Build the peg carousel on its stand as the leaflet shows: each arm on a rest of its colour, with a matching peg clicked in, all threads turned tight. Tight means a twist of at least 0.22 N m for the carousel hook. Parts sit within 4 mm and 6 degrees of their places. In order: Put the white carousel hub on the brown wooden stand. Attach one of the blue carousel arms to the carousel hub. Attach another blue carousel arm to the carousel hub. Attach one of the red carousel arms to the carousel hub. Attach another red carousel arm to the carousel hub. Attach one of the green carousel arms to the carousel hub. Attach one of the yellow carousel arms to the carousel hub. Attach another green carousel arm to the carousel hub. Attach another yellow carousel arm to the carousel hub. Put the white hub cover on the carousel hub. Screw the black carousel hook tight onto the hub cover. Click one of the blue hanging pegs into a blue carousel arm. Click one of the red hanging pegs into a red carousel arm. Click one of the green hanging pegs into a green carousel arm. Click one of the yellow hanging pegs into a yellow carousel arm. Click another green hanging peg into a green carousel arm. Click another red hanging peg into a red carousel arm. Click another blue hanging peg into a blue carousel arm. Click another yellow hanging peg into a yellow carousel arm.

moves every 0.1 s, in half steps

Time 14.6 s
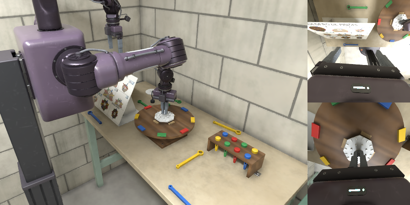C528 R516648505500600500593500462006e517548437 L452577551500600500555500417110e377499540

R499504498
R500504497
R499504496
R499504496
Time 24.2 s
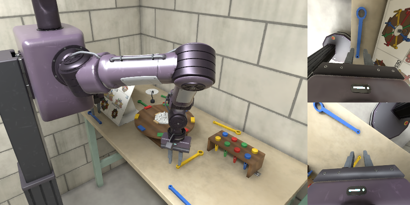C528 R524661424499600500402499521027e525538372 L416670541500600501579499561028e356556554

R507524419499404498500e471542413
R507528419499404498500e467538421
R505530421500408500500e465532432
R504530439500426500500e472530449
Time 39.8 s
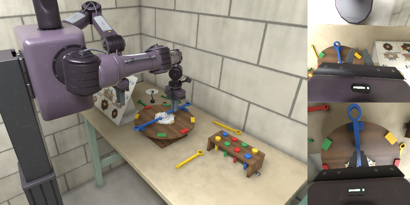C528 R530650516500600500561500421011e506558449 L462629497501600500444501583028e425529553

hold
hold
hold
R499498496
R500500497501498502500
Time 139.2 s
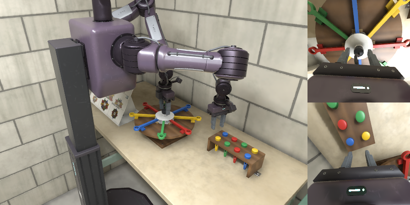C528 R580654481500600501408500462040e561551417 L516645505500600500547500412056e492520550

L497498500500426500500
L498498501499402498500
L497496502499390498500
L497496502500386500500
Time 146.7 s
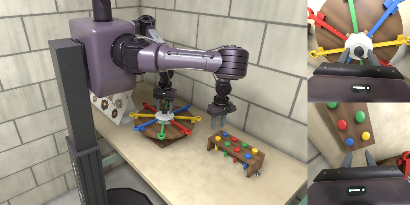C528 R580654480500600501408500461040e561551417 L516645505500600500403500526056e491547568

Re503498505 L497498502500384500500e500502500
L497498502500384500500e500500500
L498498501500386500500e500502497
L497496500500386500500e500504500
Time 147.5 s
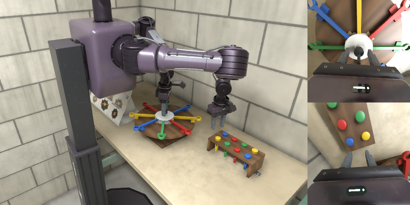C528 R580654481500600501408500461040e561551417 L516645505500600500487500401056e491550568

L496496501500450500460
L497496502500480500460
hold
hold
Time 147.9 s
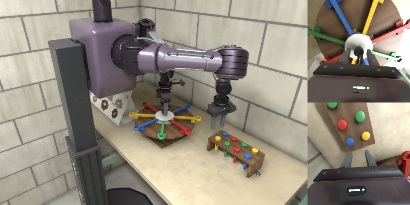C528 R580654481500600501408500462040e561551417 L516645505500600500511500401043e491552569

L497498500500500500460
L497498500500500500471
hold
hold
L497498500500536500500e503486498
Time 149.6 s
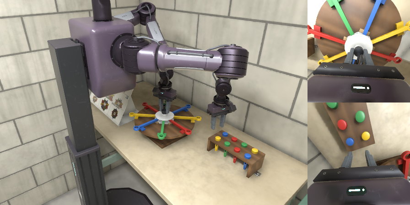C528 R580654481500600501408500461040e561550417 L516645505500600500427500569029e493530559

L498498501500616500500
L498498501500616500500
L500498500499614498500e500482483
L500498500499614498500e500490493
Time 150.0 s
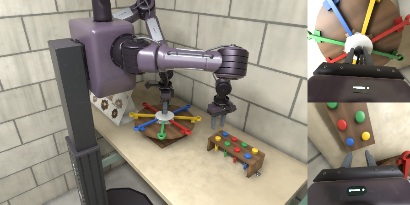C528 R580654480500600501408500462040e561550417 L516646505499600500506500600029e492524554

L500498500499616498500e501498494
L499498498499616498500e501506502
L499498498499614498500e502508506
L499498498499614498500e501504502
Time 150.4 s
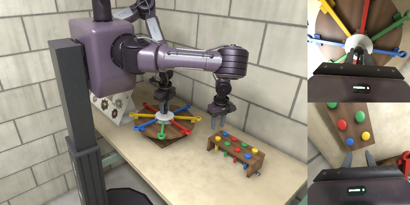C528 R580654481500600501408500462040e561550417 L516646505500600501581500559029e493524554

L499498498499614498500e501506502
L499498498500616500500e501504502
L499498498498616501500e500498500
L499498498498614501500e501504502
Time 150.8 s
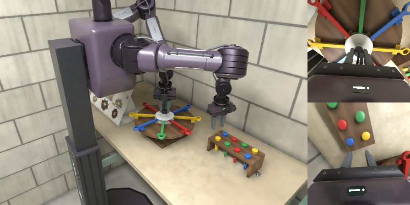C528 R580654481500600501408500461040e561550417 L516646505500600500597500476029e493524553

L497498500500612500500
L497498500499602498500
L497498500500584500528
L497498500500550500500
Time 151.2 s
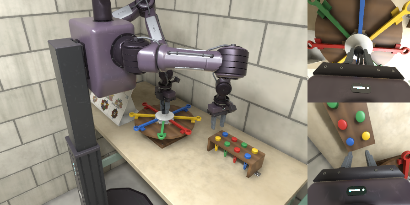C528 R580654480500600501408500462040e561550417 L516646505500600500554500416029e492520550

L497498500500520500500
hold
hold
hold
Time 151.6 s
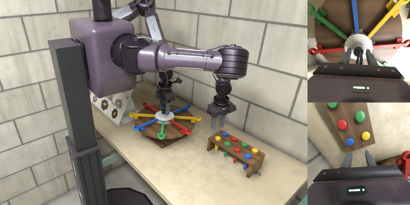C528 R580654481500600501408500462040e561550417 L516646505500600500547500412053e492520549

hold
hold
hold
L496498501500466500500
L497498500500428500500
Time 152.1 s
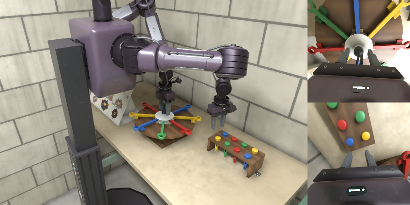C528 R580654480500600501408500462040e561550417 L516646505500600500555501417057e492520550

L497498500499406498500
L498498501499398498500
L498496501500392500500
L496496501500390500500
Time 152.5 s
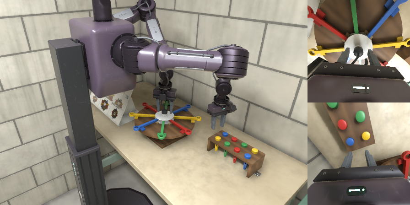C528 R580654481500600501408500462040e561550417 L516646505500600500598500478057e493527557

L497498500500392500500
L497498500500392500500
L498498501500390500500
L496498501500390500500
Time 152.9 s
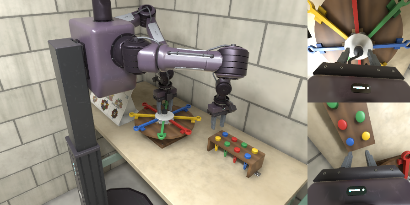C528 R580654480500600501408500462040e561550417 L516646505500600500582500557057e493536563

L496498501502392499500
L497496500502392499500e500532510
L497496500500390500500
L498498501500392500500
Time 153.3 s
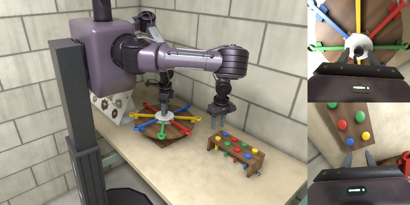C528 R580654480500600501408500462040e561550417 L516646505500600500513500599057e492543566

L497498500500392500500
L497498500500390500500e497526507
Re501500504 L496498501500390500500e500502500
L497496500500392500500
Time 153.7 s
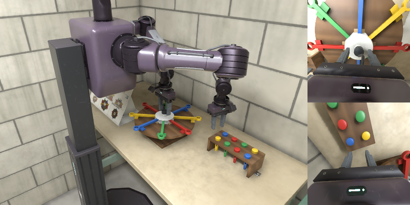C528 R580654481500600501408500462040e561550417 L516646505500600500436500577057e491548568

L497496500500392500500e500496500
Re502504506 L497498502500390500500e499500498
Re502504506 L497498502502390499500e500498497
L497498500500392500500e500502497
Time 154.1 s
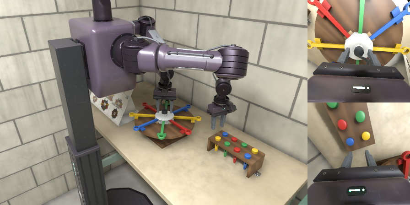C528 R580654480500600500408500462040e561550417 L516646505500600500400500504057e491548568

L497496500500392500500e502494496
Re501504504 L496496501500390500500e500500497
L497498500500390500500e500508503
L497498500500394500500e500504500
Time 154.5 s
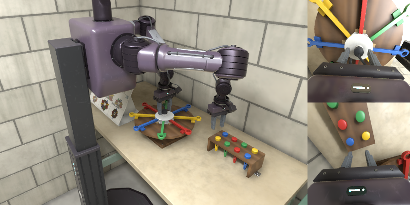C528 R580654480500600500408500461040e561551417 L516646505500600500430500429057e491549568

L498496501500406500500
L496498501500422500460e498514504
L497498502500452500460
L497498502500480500460
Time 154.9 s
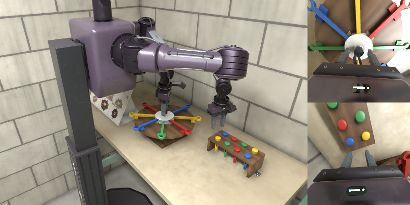C528 R580654481500600501408500462040e561551417 L516646505500600500479500402057e491550568

L497496500
L497496500
L497496500500500500460
L497498500500500500470
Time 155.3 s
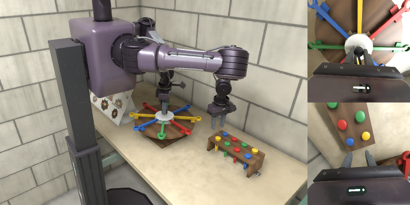C528 R580654480500600501408500461040e561551417 L516646505500600500481500402029e491550568

hold
hold
L497498500500536500500
L497498500500572500500
L497498500500592500500e504468492
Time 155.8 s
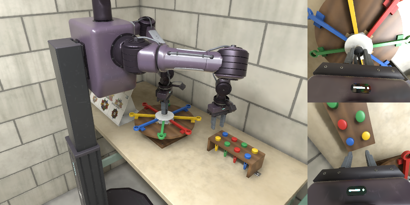C528 R580654481500600501408500461040e561551417 L516646505500600500456500410029e491549568

L498498501500602500500
L498498501500608500500
L497498500500608500500
L497498500500608500500e502466489
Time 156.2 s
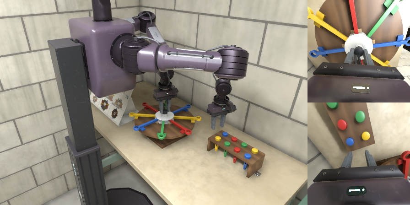C528 R580654480500600501408500462040e561551417 L516646505500600500405500469029e492542565

L498498501500608500500
L498498501500608500500e502464482
L498498501500608500500
L498498501500608500500
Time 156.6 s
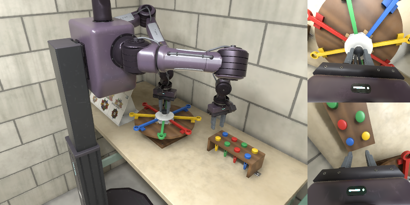C528 R580654480500600501408500462040e561551417 L516646505500600500412500548029e493534561

L498498501500610500500e502464474
L498498501500610500500
L498498501500608500500
L498498501499608498500
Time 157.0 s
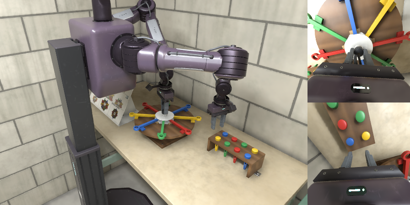C528 R580654480500600501408500462040e561551417 L516646505499600500476500597029e493526556

L500498500499608498500e500486486
L500498500499608498500e500500497
L499498498499606498500e501504502
L499498498499598498500e502508506
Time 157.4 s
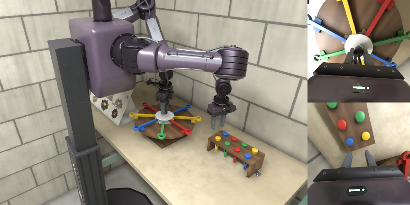C528 R580654481500600501408500462040e561551417 L516646505500600500554500584029e493524554

L499498498499586498500
L499498498500572500500e501498494
L497498500500562500500e501506504
L497498502500558500500
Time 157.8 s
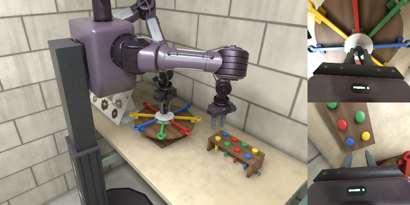C528 R580654480500600501408500462040e561551417 L516646505499600500591500542029e493525554

L497498502499558498500e500502503
L498498501500558497500e501508504
L498498501500554497500
L498498501500536497500
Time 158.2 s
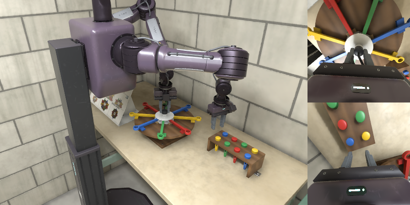C528 R580654481500600501408500462040e561551417 L516646505499600500600501504029e493525554

hold
hold
R510492493 L498498501500500497500
R524488486 L498498501500498497528
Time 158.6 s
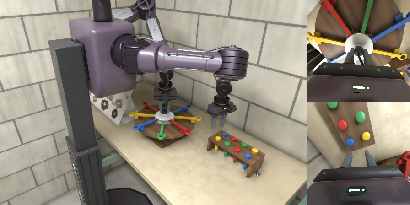C528 R581654480500600501408500461040e561551416 L516646505499600500600501499028e493524554

R536488478
R539492475
R528504480
R513514491
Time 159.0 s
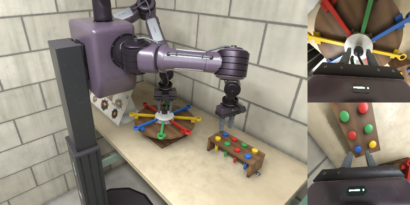C528 R589653475500600501408500462040e560551415 L516646505499600500600501500054e493524554

R502512496
hold
R496498501
L497492500
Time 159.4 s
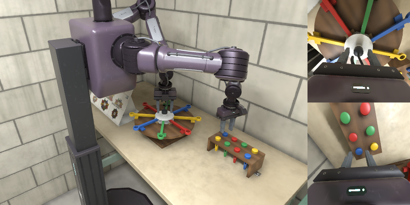C528 R589655475500600501408500462040e560551415 L516646505500600500600500500057e493524554

L497474500
L496452501
L497424502
L497402502
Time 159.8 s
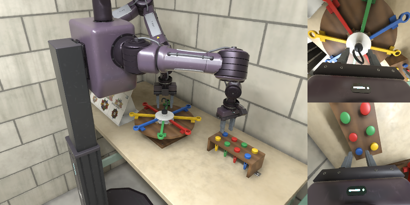C528 R589655475500600501408500462040e560551415 L516636505500600500600500500057e489518556

L494392509500498500500
L491394526500494500500
L485414559500490500500
R498496501 L478440591500486500500
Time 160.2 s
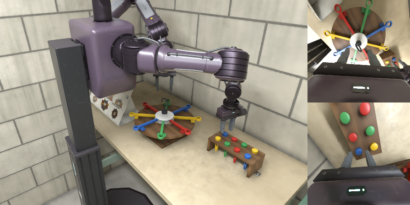C528 R589655475500600501408500462040e560551415 L515615511501600500600499504057e476506564

L474466609500484503500
L471482616500482503500
L471492616500482500500e428498558
L473498614502482499500e430502549
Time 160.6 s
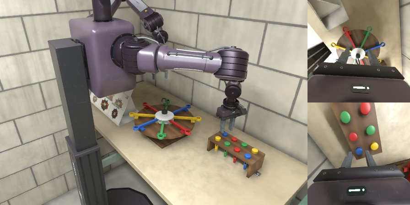C528 R589655475500600501408500461040e560551415 L510610536500600499599500517057e459504580

L473502614503482500500
L473502614501482502500e434538559
L472500617500480500500e431558565
L471504618500480500500e434548549
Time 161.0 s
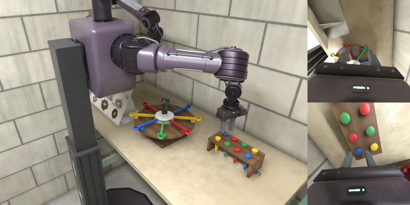C528 R589655475500600501408500462040e560551415 L505611561500600499595500531057e442511592

L471504618503482500500e439530531
L474500616503482500500e446538528
L476500615502482499500
L473506614500482500500
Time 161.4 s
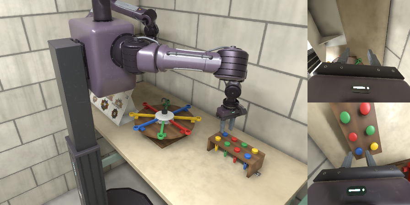C528 R589655475500600501408500462040e560551415 L499612587500600499590500544057e428519599

L475508608501482502500
L479510595503484500500
L483512570503488500500
L488514545
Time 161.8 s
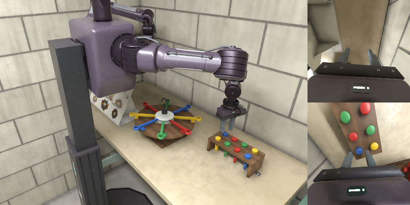C528 R589655475500600500408500462040e560551415 L494615608500600499584500554057e423523600

L494508519502498499500
L498498504502498499500
hold
hold
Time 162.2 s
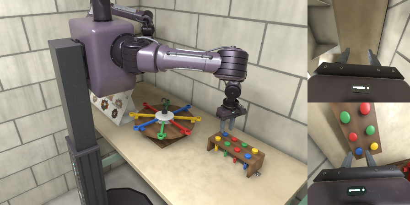C528 R589655475500600500408500462040e560551415 L494616610500600500583500555057e423524601

hold
L499498498
L499498496
L501498494
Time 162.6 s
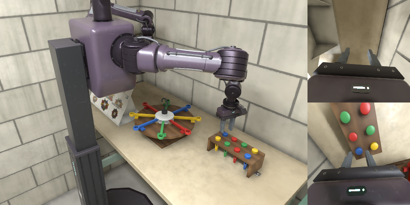C528 R589655475500600500408500462040e560551415 L494616610500600500583500555057e423524601

hold
hold
hold
R497512500
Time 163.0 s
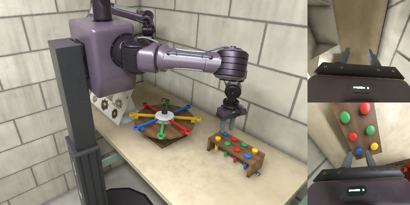C528 R589655475500600501408500462040e560551415 L494616610500600500583500555057e423524601

R494526499498500501500
R496526498
R499516498
R499506498
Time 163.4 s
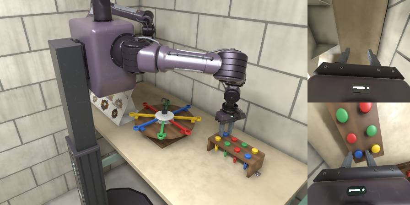C528 R589661475499600500408499461040e561554417 L494617610500600500583500555057e423524601

R497500500
hold
R499498498502500499460
hold
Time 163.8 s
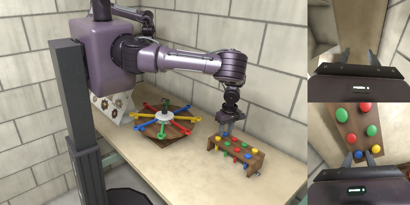C528 R589661475500600500408500462040e561554417 L494616610500600500583500555057e423524601

hold
hold
hold
hold
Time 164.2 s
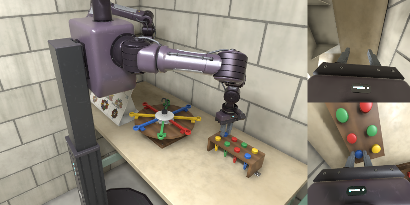C528 R589661475500600500408500461024e561554417 L494616610500600500583500555057e423524601

hold
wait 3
R497474500
R497450500
R497424500
